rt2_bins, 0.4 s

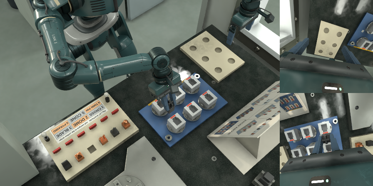R 567 -122 140, 36 -6 -93, -13 -99 1, 24. L 562 302 184, 0 1 -100, -8 -100 -1, 110. Base. Camera 887 -568 1085, -39 36 -85, 71 71 -2

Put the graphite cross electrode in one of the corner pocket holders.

0 157 199 127 129 128 129 254 128 128 128 128 128 128 0 128 128 128
